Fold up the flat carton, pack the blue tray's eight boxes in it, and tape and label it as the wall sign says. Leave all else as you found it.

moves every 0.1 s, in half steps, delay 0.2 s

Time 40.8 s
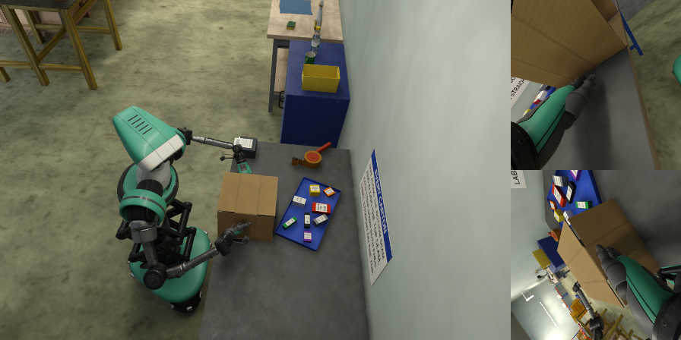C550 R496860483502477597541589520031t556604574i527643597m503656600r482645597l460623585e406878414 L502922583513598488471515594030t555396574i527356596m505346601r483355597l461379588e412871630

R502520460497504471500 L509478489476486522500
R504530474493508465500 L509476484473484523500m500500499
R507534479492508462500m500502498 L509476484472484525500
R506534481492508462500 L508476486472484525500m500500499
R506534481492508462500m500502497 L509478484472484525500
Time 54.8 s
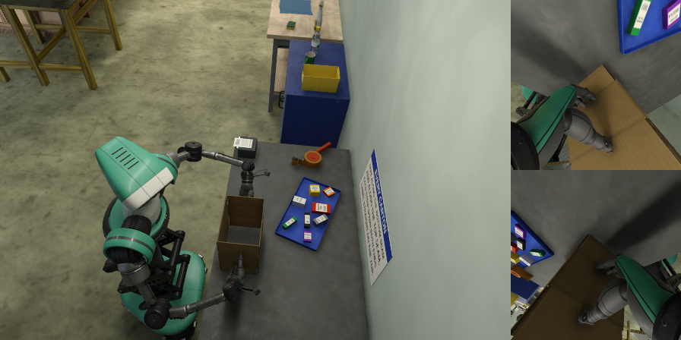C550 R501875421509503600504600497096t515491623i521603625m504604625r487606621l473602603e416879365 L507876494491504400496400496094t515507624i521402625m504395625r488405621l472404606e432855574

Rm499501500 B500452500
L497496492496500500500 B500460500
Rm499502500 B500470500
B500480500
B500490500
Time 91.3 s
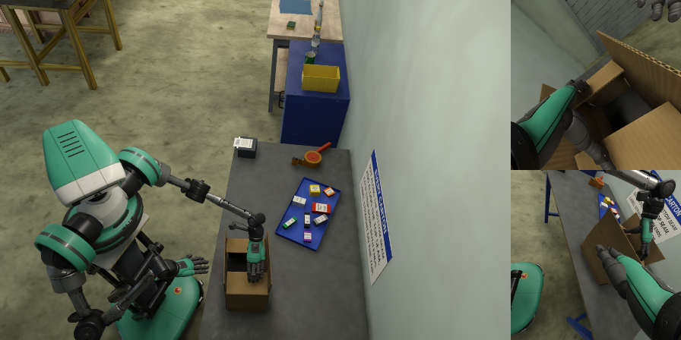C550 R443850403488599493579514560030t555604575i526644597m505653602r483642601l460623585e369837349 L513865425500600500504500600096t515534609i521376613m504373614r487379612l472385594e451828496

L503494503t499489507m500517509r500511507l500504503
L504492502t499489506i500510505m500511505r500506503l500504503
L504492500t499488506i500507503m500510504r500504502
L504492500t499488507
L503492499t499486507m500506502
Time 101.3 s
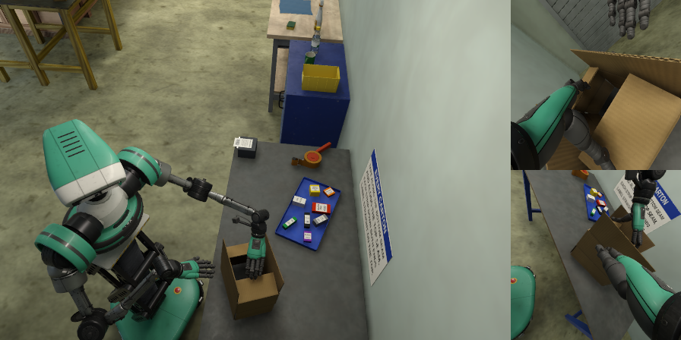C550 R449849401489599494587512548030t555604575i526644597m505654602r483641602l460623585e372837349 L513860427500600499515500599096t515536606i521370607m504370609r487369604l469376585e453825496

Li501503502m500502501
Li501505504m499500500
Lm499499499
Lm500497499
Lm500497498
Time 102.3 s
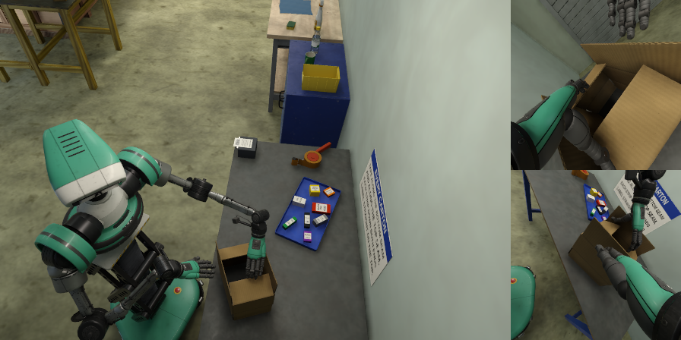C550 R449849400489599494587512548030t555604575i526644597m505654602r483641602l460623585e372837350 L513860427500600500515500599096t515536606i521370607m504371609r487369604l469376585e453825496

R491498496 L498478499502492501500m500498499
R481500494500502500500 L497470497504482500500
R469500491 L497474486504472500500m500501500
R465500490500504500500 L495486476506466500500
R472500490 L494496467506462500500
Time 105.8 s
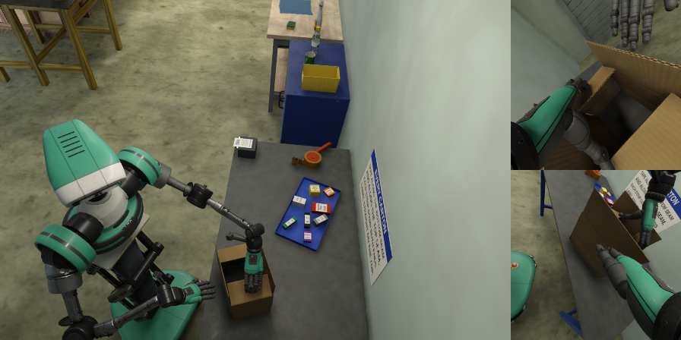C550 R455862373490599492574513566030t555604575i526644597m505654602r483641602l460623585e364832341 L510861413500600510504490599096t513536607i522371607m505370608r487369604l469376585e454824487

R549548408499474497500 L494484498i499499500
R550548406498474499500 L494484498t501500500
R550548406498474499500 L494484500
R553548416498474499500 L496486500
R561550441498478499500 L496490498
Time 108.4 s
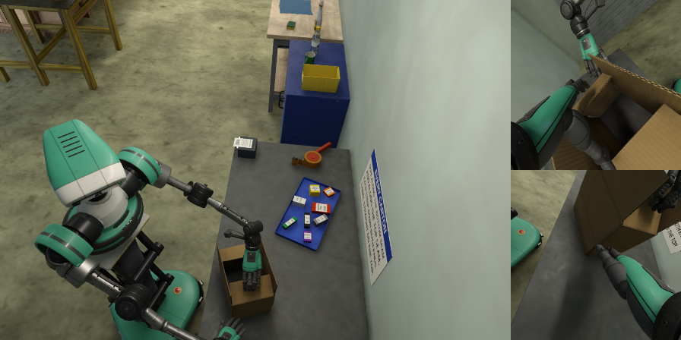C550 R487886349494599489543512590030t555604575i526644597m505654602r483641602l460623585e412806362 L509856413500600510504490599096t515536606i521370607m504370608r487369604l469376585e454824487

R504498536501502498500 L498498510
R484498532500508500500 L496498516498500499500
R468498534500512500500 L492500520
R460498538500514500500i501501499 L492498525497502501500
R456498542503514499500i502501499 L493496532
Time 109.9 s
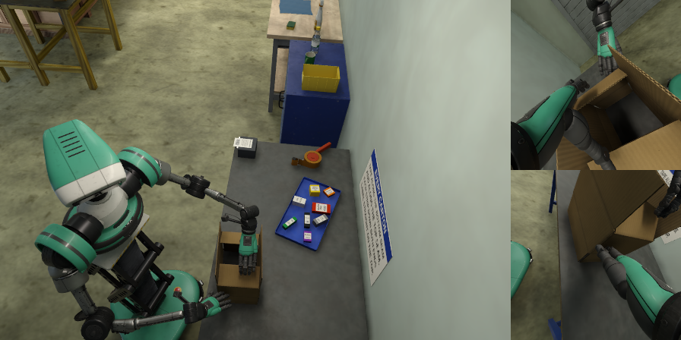C550 R465884378492599491570512571030t555604575i527643596m505654602r483641602l460623585e372837350 L504855431500600505505495600096t515536606i521370607m504370608r487369604l469376585e449829504

R435456495i499500501
R423442507502502501500
R425436529501506503500
R445432555501514503500
R464432576501520503500
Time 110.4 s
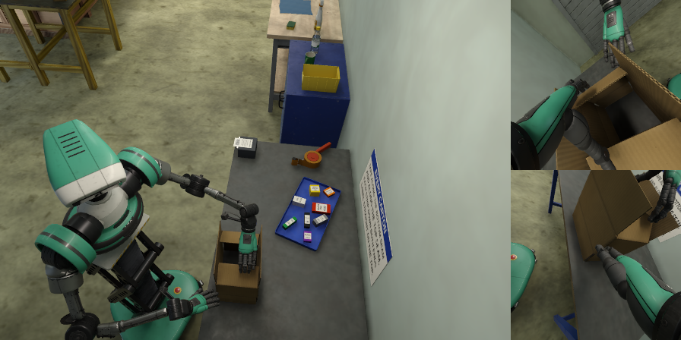C550 R451875378492599492572511569030t555604575i527644596m505654602r483641602l460623585e358836343 L504855431500600505505495600096t515536606i521370607m504370608r487369604l469376585e449829505

R475432587499522502500
R477432592499524502500e531506513 L502500501
R477430592500524500500e544506519
R479438582502522501500
R482450564502518501500
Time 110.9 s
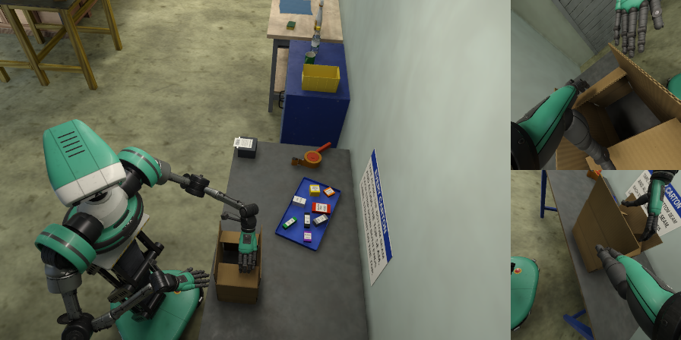C550 R442858398490599493583512555030t555604575i527644597m505654602r483641602l460623585e363837347 L504855431500600505505495600096t515536606i521370607m504370608r487369604l469376585e449829505

R489466541502512501500
R496484520500506500500
hold
hold
hold
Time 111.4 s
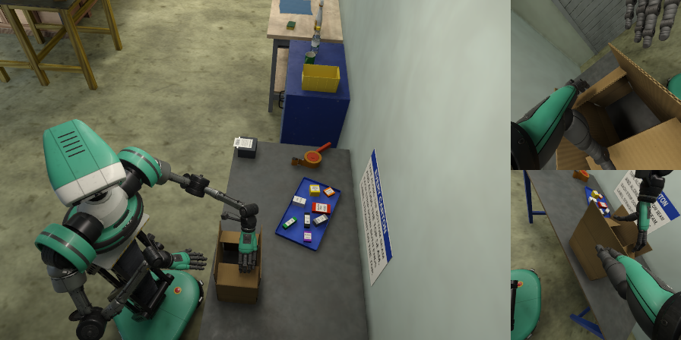C550 R439848410490599494589512545030t555604575i527644597m505654602r483641602l460623585e369839352 L504855431500600505505495600096t515536606i521370607m504370608r487369604l469376585e449829504

hold
L500504500500494500500
L501510498500488500500
L502518496500484500500
L501524492500484500500
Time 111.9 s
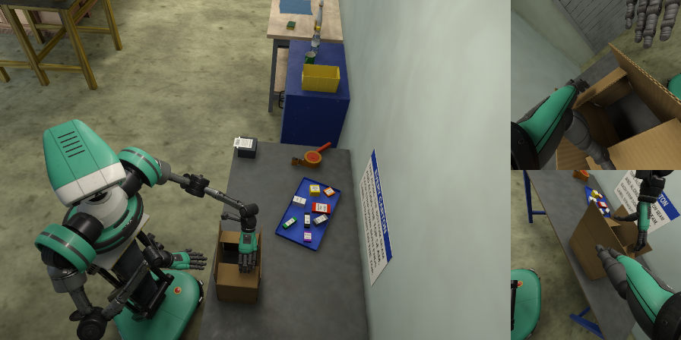C550 R439849410490599494589512545030t555604575i527644597m505654602r483641602l460623585e369839351 L504856431500600505503495600096t515536606i521370607m504370608r487369604l469376585e448830505

L499526491500490500500
L499524491
L499518493
L500512494
hold
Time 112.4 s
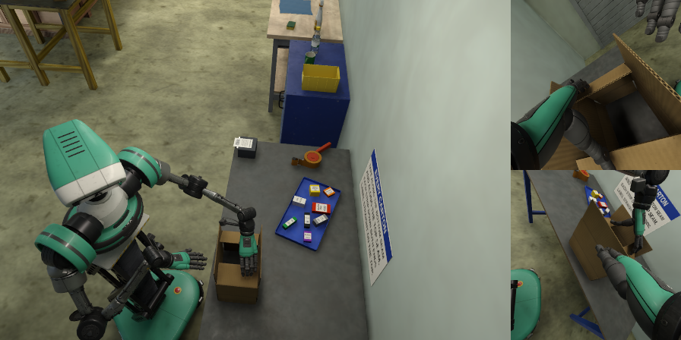C550 R439849410490599494589512545030t555604575i527644597m505654602r483641602l460623585e369839351 L504861429499600505494495600096t515536606i521370607m504370608r487369604l469376585e446832504

L501504498
L500502500m500499500
hold
L500502500
L499506497500502500500
L500510496498504499500
L500512494497506501500
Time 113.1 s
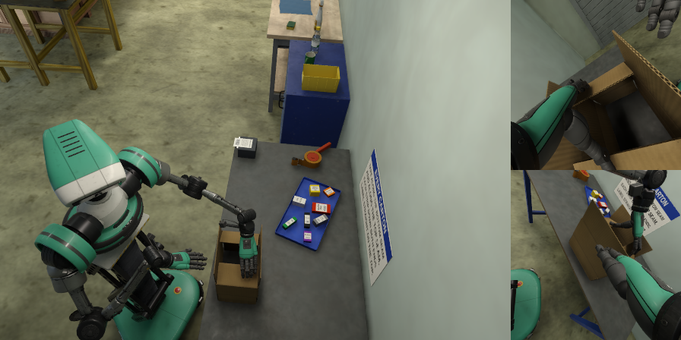C550 R439849410490599494589512545030t555604575i527644597m505654602r483641602l460623585e369839351 L504863429500600505495495600096t515537605i521370607m504370608r487369604l469376585e446832504

L500516494497506501500
L500518494497506501500t499499502
L500516494497506501500t498499502
L500518494496506500500
L500520494t497498502
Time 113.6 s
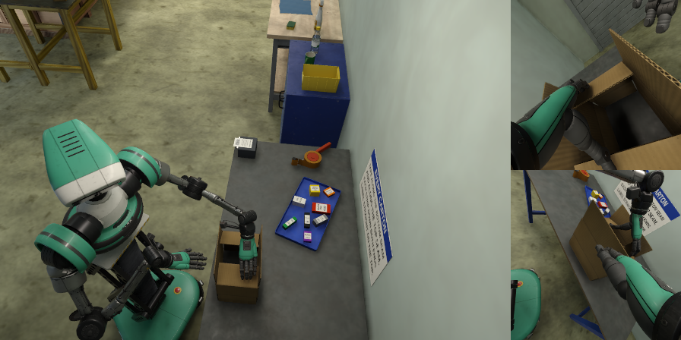C550 R439848410490599494589512545030t555604575i527644597m505654602r483641602l460623585e369839351 L504864428500600503499497600096t517537606i521370607m503370608r487369604l469376585e446832503

L500520496497504501500t497498501m502499501
L497516497
L497518497500504500500
L497518497500506500500
L499520497t500499501m501501501
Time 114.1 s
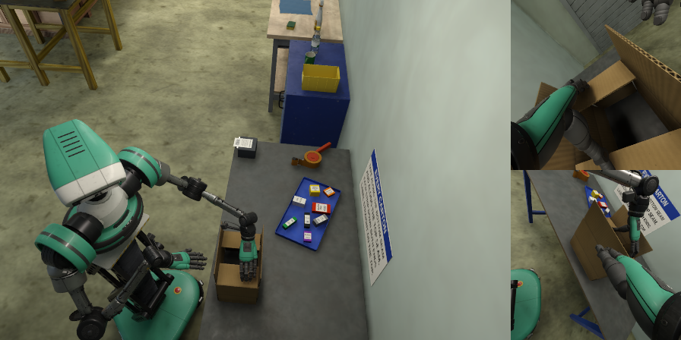C550 R439848410490599494589512545030t555604575i527644597m505654602r483641602l460623585e369839351 L504867427500600500501500600096t514536606i521370607m504368608r487369604l469376585e445833503

L498520499
L498518499504504502500t501499500i500500499m501502501
hold
hold
L496510498m502502502
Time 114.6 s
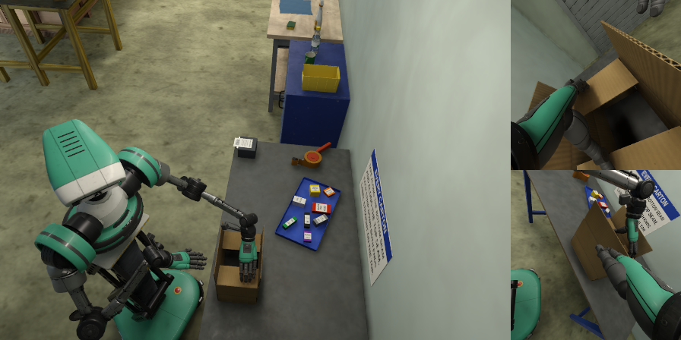C550 R439848410490599494589512545030t555604575i527644597m505654602r483641602l460623585e369839351 L505869426501600499503501600096t514536606i521370607m504369607r487369604l469376585e445833502

Lt501500501
R508502501
R520502504 L496512498
R533504505500498500500 L497514497m502503502
R543506505 L497518497m502503503
R549506503 Lt500499501
R548506499 L498516499
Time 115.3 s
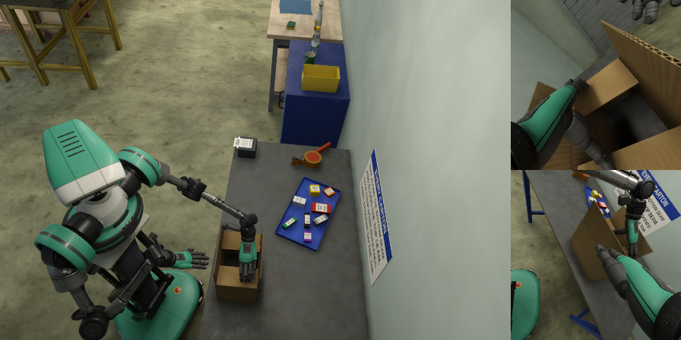C550 R444849411490599494588512545030t555604575i527644597m505654602r483641602l460623585e373839353 L504870426501600499503501600096t515537606i521370606m504369607r487369604l469376585e445833502

R545508497
R541512495r499504495 Lm501503503
R535514495r498504494
R526512496r497505493 Lm503503503
R515510495m498500500r496505493
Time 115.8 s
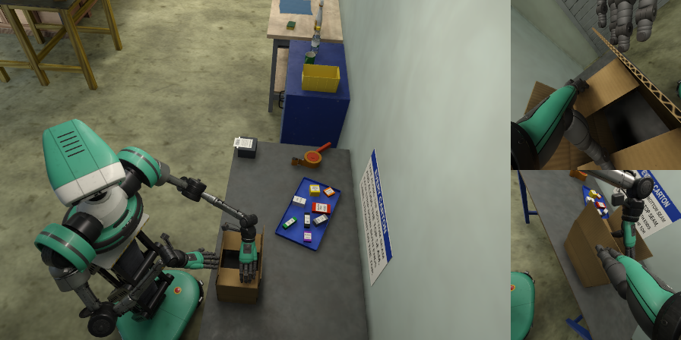C550 R455851411490599494588511546030t555604575i527644597m506653602r485641602l460623585e379838356 L505870426501600498503502600096t514536606i521370606m502370608r487369604l469376585e445834502

Rr496505493 Lt502499501
Rr496505492 Lm505502503
Rr496505492 Lt503499501
Rr496505491
R510508496m498499500r495505491 Lm505502503
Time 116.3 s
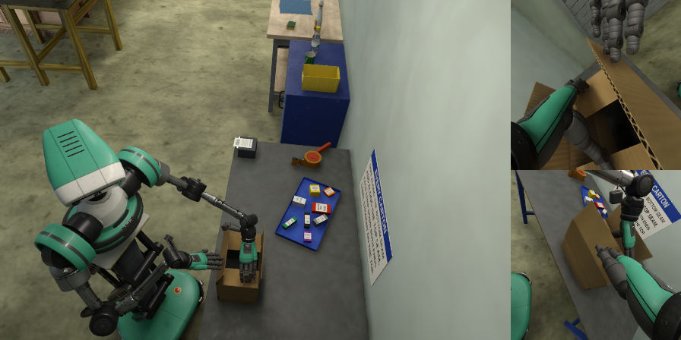C550 R456852411491599494588511546030t555604575i527644597m505654602r484642601l460623585e379838356 L505870426501600498503502600096t514536606i521370606m503370608r487369604l469376585e445834502

R517512496m499500500r495504491 Lt503499501m505502502
R526522496m501500500r495502494
R530528495r496503495 Lm504503502
R530532495 Lt503499501
R528534496r499501499
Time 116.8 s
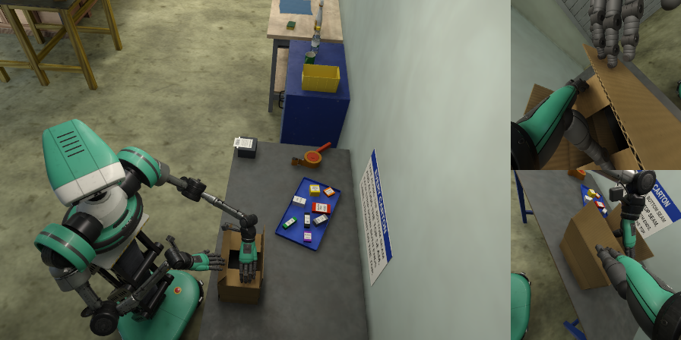C550 R460855411491599494588510546030t555604575i527644597m505654602r480646592l460623585e380838357 L505870426501600498503502600096t514536606i521370606m505369608r487369604l469376585e445834502

R523538497r502499504 Lm502503502
R520540498m498499501r503498505 L496514498t503499501m501503502
R516542498
R512542496m498498503r502498504 Lm500502502
R508542497
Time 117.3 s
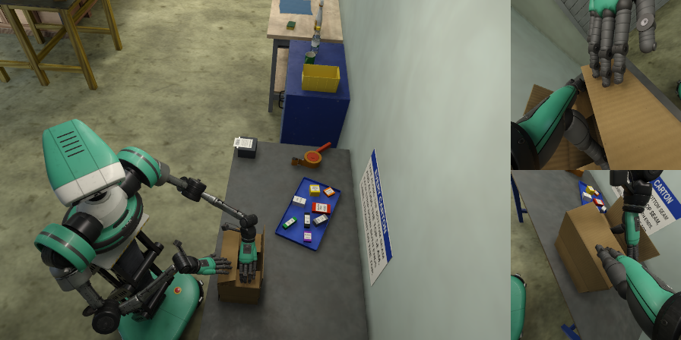C550 R465862410492600495588510546031t555604575i527644597m505655600r481646595l460623585e381838359 L504870426501600498504502600096t515537606i521370606m506370608r487369604l469376585e445834502

R503540497m498497504 Lt504499501m499502502
R501532498m498496504
R501524498m498496505
R501522498i500501499m498494506
Rm499494507 Lm500502502
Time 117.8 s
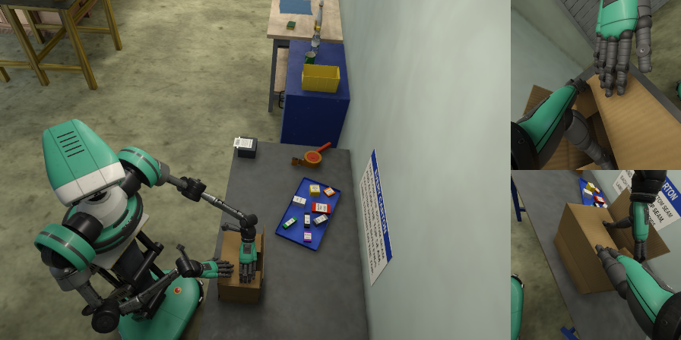C550 R467869410493600495589508546031t555604575i526644597m504657598r483645597l460623585e379840359 L504870426501600498504502600096t515537606i521370606m504370608r487369604l469376585e445833502

Ri501501499m499492509r500499501 Lm501502502
Ri501499500m499494508
Ri501499501m499493508 L500510500
Ri501500500m499492509 L500500500t503498501
R499518497i500498501m499491510 L503482503
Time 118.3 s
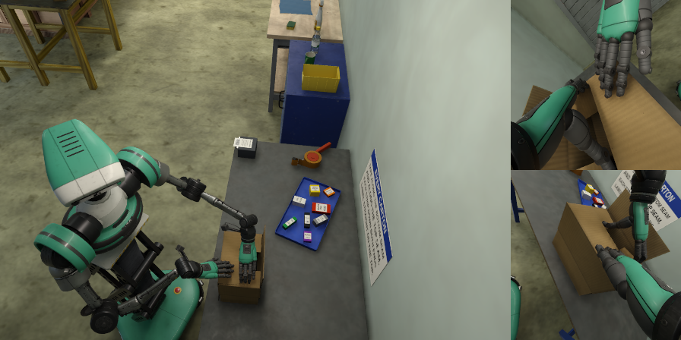C550 R467870410495600496589507546032t555604575i527645596m504657597r482645597l460623585e378840359 L504870426501600498504502600096t515537606i521370606m503370608r487369604l469376585e445834502

R499520497i500499501 L507452509504500502500m502501502
R499522497i500498501 L512424514t501500501m501501501
R496522498i500498502r499499502 L517400516t498501500m500499499
R496522498m499490511 L520400515t497501499m499498498
Ri500499501m499490512r500498502 L536416513
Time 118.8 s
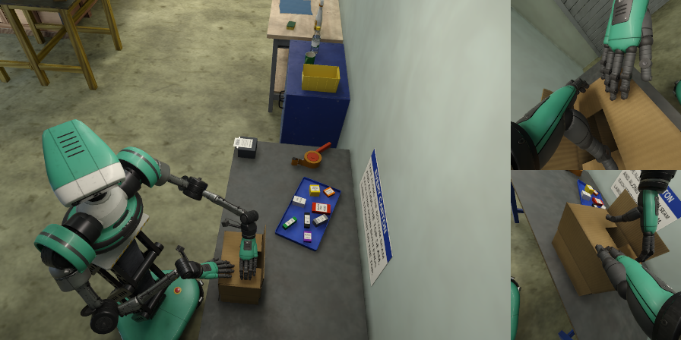C550 R467870410495600496589506546032t555604575i527644595m504657597r482646596l460623585e378840359 L505859428500600500504500600096t518535607i521370606m505371610r487369604l469376585e449829503

Rm500487514r500496504 L554440510499502502500t499501499
Ri501499502m500486515 L580468505499504502500
Rm500487514r500498502 L594492503
Ri501498502m500487514 L591512501500504500500
Ri500497503m500486515 L574526500
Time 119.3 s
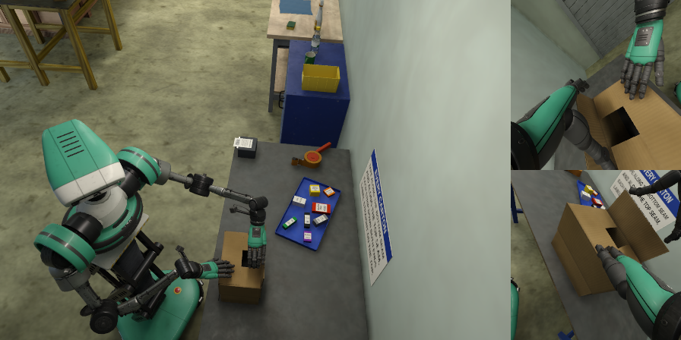C550 R467870410496600496589505546031t555604575i527644596m504656598r482645597l460623585e378840359 L521842431499600500506500600096t515536606i521370606m504369608r487369604l469376585e458817496

L536536502501502498500
Ri500497504m500485516r501498502 L501542503
Rm500484517 L474538504
Rm500483517 L459536505i501502503
Ri500498502 L455536503i502505505
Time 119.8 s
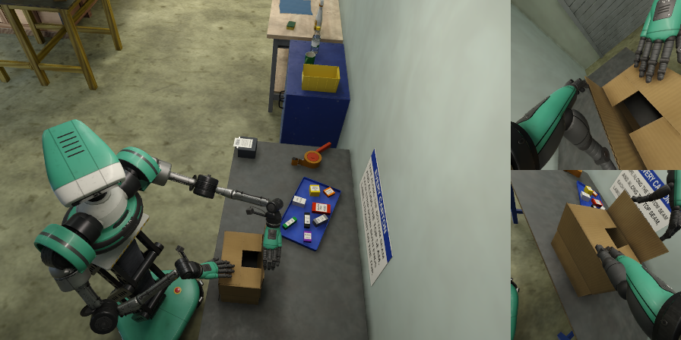C550 R467870410497600497589505546031t555604575i527643597m504656599r482644598l460623585e378840359 L527848432500600498507502600096t515536606i519366603m504369608r487369604l470376585e460814492

Rm501483516 L461536501i503507507
Rm501483516r500501500 L472534499i503510509
Ri501499501r500501499 L484532498i503512510
Rm501482517 L493528497i502513510
Ri501500501 Li500515510
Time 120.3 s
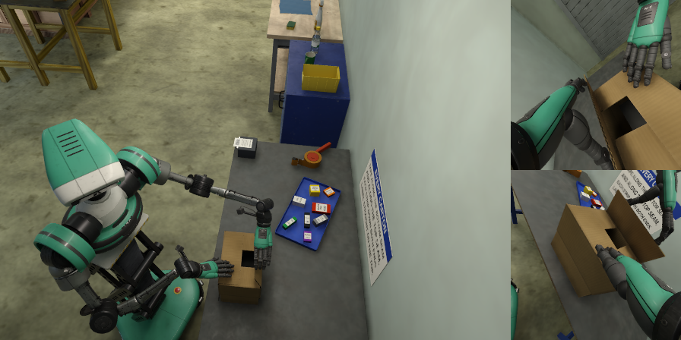C550 R467870411497600497589504546030t555604575i526642598m504655600r482645598l460623585e378840359 L519851432500600495507505600096t515537606i521363602m504369608r487369604l470376585e455822498

Li499516510
Rm502481517r500501498 Li497516511
Ri501500500r500501497 Li496517511
Rm501480518 Li495517511
Rr499502497 L504524502i495518511
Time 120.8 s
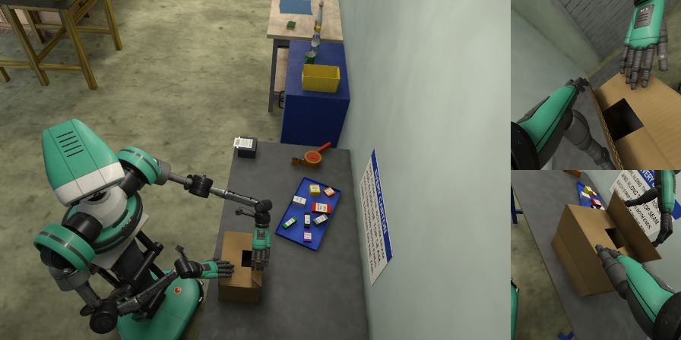C550 R467870410497600497589504546030t555604575i527643598m504655600r483644599l460623585e378840359 L518851432500600495508505600096t515537606i525366604m504369608r487369604l470376585e455823498

R495526496495500517500i500500499r499502496 L501532503513498499500i494519511
Rm501479519r499502496 L496544505515498500500i494520511
R493528495494498519500i500500499m502479519r499501496 L489558506520498500500i493521512
R492530494i500501498m502478520r500501495 L486566507520496500500
R492532492493500521500m503478520r500501496 L483556504515498500500i498515508
R493534495i500501497m502477520r500501500 L480548507i501509505
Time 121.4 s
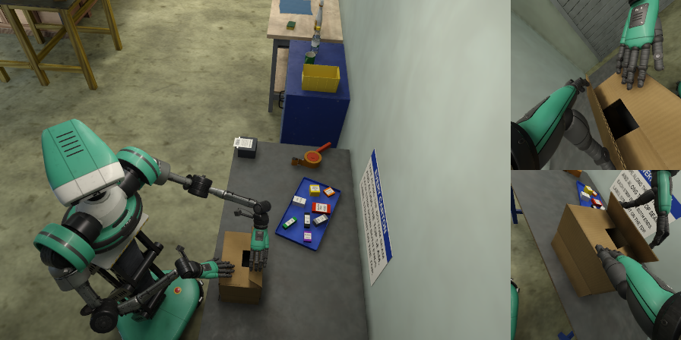C550 R467870410496600497589505546030t555604575i527642599m504655600r482645598l460623585e378840359 L516857432500600499508501600096t515537606i516376610m504369608r487369604l470376585e453825499

R493534495491500522500i500501497m502476521r500502500 L482548508i501507503
R493536495490500524500i499501496r500499502 L486548507508500501500i502505503
R493538495i499502495m501475522r500498502 L491548505i504504502
R493540495491500527500i499502495 L496542505i505503502
R493542495i499501498m500473523 L497534503i506502501
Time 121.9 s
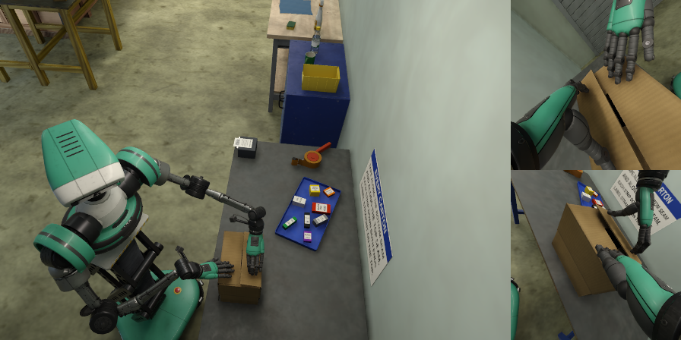C550 R467870410496600497588505546031t555604575i528644596m505656598r482646596l460623585e378840359 L512866433500600502507498600096t515537606i514377611m503369608r487369604l470376585e449829502

R493542495490500528500i500500501m501472524r501500500 L497530503i507501502
R492542494i500500502m501471525 L500526500i508502502
R489534495489500530500i500499503m501471525 L505514498i509501502m501502501
R482522497i500498503m501470526r501500501 L512496496i510502502m501503502
R475502498m501469526 L519474495i510501502m500504502
